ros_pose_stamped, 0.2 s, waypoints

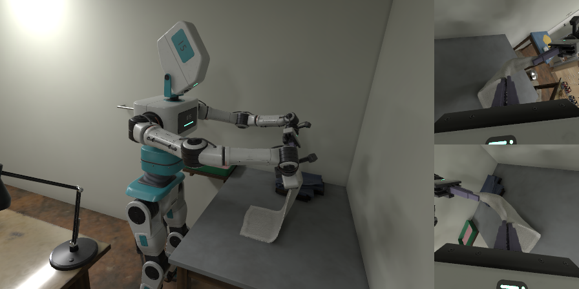R 641 -105 278, 3 72 -69, 36 -65 -67, 3. L 646 101 286, 18 -74 -65, -36 -67 65, 3. Base. Camera 664 -1104 751, -30 90 -32, 94 33 6
right_pose: {position: {x: 0.6408, y: -0.1051, z: 0.2784}, orientation: {x: -0.904, y: -0.161, z: -0.083, w: 0.386}}
right_gripper: {position: 0.0031}
left_pose: {position: {x: 0.6460, y: 0.1014, z: 0.2859}, orientation: {x: 0.899, y: -0.131, z: 0.158, w: 0.387}}
left_gripper: {position: 0.0032}
base: {forward: 0.0000, left: 0.0000, turn_left: 0.000}

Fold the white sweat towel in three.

right_pose: {position: {x: 0.6243, y: -0.1060, z: 0.2744}, orientation: {x: -0.905, y: -0.161, z: -0.080, w: 0.386}}
right_gripper: {position: 0.0000}
left_pose: {position: {x: 0.6286, y: 0.1008, z: 0.2819}, orientation: {x: 0.900, y: -0.130, z: 0.156, w: 0.387}}
left_gripper: {position: 0.0035}
base: {forward: 0.0004, left: -0.0001, turn_left: 0.000}
